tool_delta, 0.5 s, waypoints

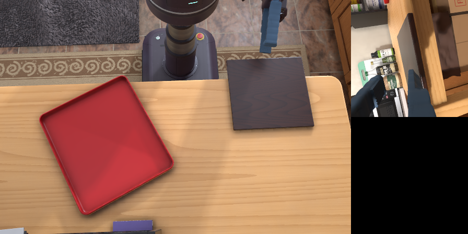R 291 948 541, -13 25 -96, 3 97 24, 46. Camera 986, 0 95 31, 100 0 0

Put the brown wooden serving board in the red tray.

R502544513528500499495
